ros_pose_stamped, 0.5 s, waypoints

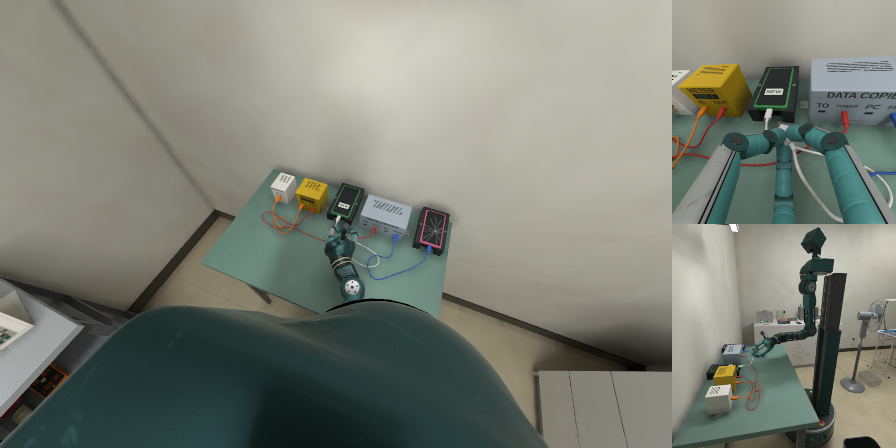R 459 215 103, 83 31 -47, 1 -84 -54, 2, tips 0 -6 150, 10 6 152, -9 5 151. Base. Head 30 57. Camera 90 35 783, 47 27 -84, 50 -87 0
pose: {position: {x: 0.4593, y: 0.2154, z: 0.1026}, orientation: {x: -0.847, y: 0.129, z: -0.450, w: 0.251}}
gripper: {position: 0.0023}
thumb: {thumb_x: 0.0000, thumb_y: -0.0063, thumb_z: 0.1500}
index: {index_x: 0.0101, index_y: 0.0059, index_z: 0.1516}
middle: {middle_x: -0.0090, middle_y: 0.0052, middle_z: 0.1512}
base: {forward: 0.0000, left: 0.0000, turn_left: 0.000}
head: {pan: 0.522, tilt: 0.995}

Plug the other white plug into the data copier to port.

pose: {position: {x: 0.4704, y: 0.1856, z: 0.0881}, orientation: {x: -0.799, y: 0.170, z: -0.570, w: 0.082}}
gripper: {position: 0.0285}
thumb: {thumb_x: 0.0000, thumb_y: 0.0155, thumb_z: 0.1353}
index: {index_x: -0.0239, index_y: -0.0121, index_z: 0.1226}
middle: {middle_x: 0.0240, middle_y: -0.0108, middle_z: 0.1242}
base: {forward: 0.0001, left: 0.0000, turn_left: -0.001}
